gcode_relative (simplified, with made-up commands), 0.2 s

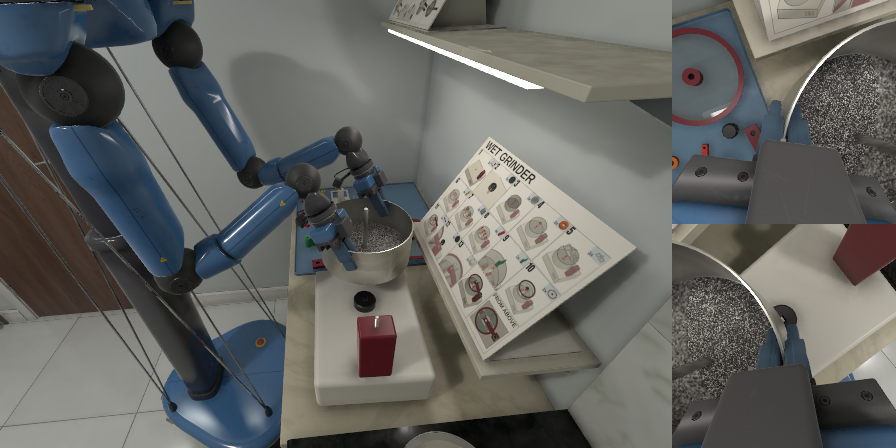R 470 -175 252, 42 -26 -87, -51 -86 0, 9. L 589 27 253, 43 -26 -87, -50 -87 1, 8. Base. Camera 408 -699 758, 4 80 -59, 100 -8 -4

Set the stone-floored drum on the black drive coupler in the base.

T1 G91 G1 X0.0 Y0.0 Z0.0 A0.0 B0.0 C0.0 S0.0
T2 G91 G1 X0.0 Y0.0 Z0.0 A0.0 B0.0 C0.0 S0.3
M100 (base) -1.2 -37.4 0.0
